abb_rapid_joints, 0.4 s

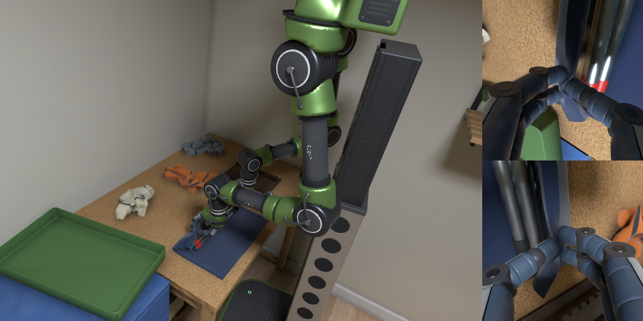R joints -48 -20 101 5 -85 55, 310 -50 80, 55 -8 -83, 82 -12 56, 0, tips 0 -11 144, 12 3 146, -12 3 147. L joints -15 -26 105 1 -85 7, 341 159 80, 56 -8 -83, -82 11 -56, 0, tips 0 11 144, 12 -4 146, -12 -4 147. Torso joints 816. Base. Camera -34 956 939, 25 -81 -52, -92 -37 13
T_ROB_R: MoveAbsJ [-47.5,-19.5,101.3,5.1,-85.2,55.0], vmax, fine, tool0;
T_ROB_R: g_MoveTo 0.0;
T_ROB_R: Set_thumb [0.0,-11.1,144.1];
T_ROB_R: Set_index [11.5,3.3,146.2];
T_ROB_R: Set_middle [-11.5,3.2,146.6];
T_ROB_L: MoveAbsJ [-14.8,-25.6,105.2,1.0,-85.4,6.9], vmax, fine, tool0;
T_ROB_L: g_MoveTo 0.0;
T_ROB_L: Set_thumb [0.0,10.7,144.2];
T_ROB_L: Set_index [11.5,-4.1,146.5];
T_ROB_L: Set_middle [-11.5,-4.4,147.4];
Set_torso [815.7];
Set_base [0.0,0.0,0.0];

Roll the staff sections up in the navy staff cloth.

T_ROB_R: MoveAbsJ [-50.6,-20.3,99.3,4.1,-81.3,58.0], vmax, fine, tool0;
T_ROB_R: Set_thumb [0.0,8.4,134.5];
T_ROB_R: Set_index [11.5,-12.5,137.8];
T_ROB_R: Set_middle [-11.5,-12.4,138.4];
T_ROB_L: MoveAbsJ [-15.8,-27.5,103.9,0.8,-80.5,7.8], vmax, fine, tool0;
T_ROB_L: Set_thumb [0.0,-8.5,134.5];
T_ROB_L: Set_index [11.5,11.4,138.5];
T_ROB_L: Set_middle [-11.5,13.2,137.9];
Set_base [0.2,0.1,0.0];
